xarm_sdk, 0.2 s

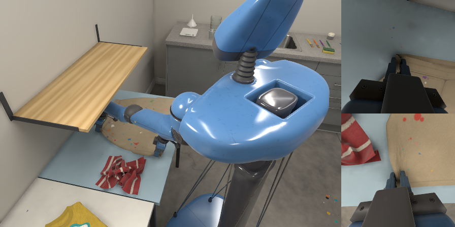R 381 142 788, 22 22 -95, 69 -72 0, 16. L 776 310 788, 25 19 -95, 61 -79 1, 15. Base. Camera -393 706 1851, 59 -51 -62, -64 -77 2
right.set_servo_cartesian([381.1, 141.7, 787.8, -180.0, -18.1, 43.8])
right.set_gripper_position(143)
left.set_servo_cartesian([776.4, 310.4, 788.5, 179.7, -18.0, 37.9])
left.set_gripper_position(137)
base.move(0.0, 0.0, 0.0)

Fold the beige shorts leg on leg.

right.set_servo_cartesian([383.4, 139.6, 784.5, -179.8, -17.8, 43.6])
right.set_gripper_position(99)
left.set_servo_cartesian([775.3, 310.6, 784.9, 180.0, -17.7, 37.8])
left.set_gripper_position(101)
base.move(0.2, -0.1, 0.0)
